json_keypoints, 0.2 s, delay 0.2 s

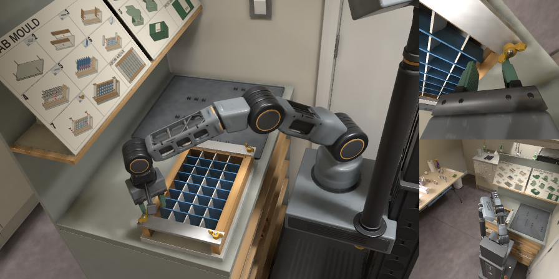R 522 368 100, 0 0 -100, 65 76 0, 47. Base. Camera 18 934 968, 34 -66 -67, -92 -37 -10
{"arm": {"points": [521.7, 368.4, 220.4, 499.9, 343.2, 100.4, 543.2, 393.7, 100.4]}, "base": [0.0, 0.0, 0.000]}

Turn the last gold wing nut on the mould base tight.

{"arm": {"points": [479.2, 408.1, 221.0, 458.5, 382.8, 100.9, 500.2, 433.8, 101.0]}}
